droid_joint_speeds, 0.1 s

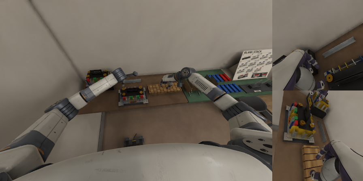R joints 35 50 -41 82 82 -57 -44, 578 -305 148, 4 -2 -100, 59 81 1, 20, tips 15 22 124, 16 71 125, 7 44 74, -10 40 66, -22 39 59. L joints 53 17 -66 85 19 -81 67, 628 42 181, 3 0 -100, -99 -13 -3, 20, tips 15 -22 124, 15 -71 125, 6 -43 74, -10 -40 66, -21 -39 60. Torso joints 891. Base. Head -7 53. Camera 123 -9 744, 59 -7 -80, -12 -99 0

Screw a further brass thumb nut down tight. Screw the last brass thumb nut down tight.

[0.13, -0.24, -0.23, 0.05, 0.05, -0.07, -0.80, 0.78, 0.000, 0.000, 0.000, 0.000, 0.000, 0.000, 0.000, 0.000, 0.000, 0.000, 0.000, 0.000, 0.000, 0.000, 0.000, -0.18, -0.07, -0.08, -0.28, -0.18, 0.31, 0.07, 0.79, 0.000, 0.000, 0.000, 0.000, 0.000, 0.000, 0.000, 0.000, 0.000, 0.000, 0.000, 0.000, 0.000, 0.000, 0.000, 0.008, 0.000, 0.000, 0.00, 0.00, 0.00]
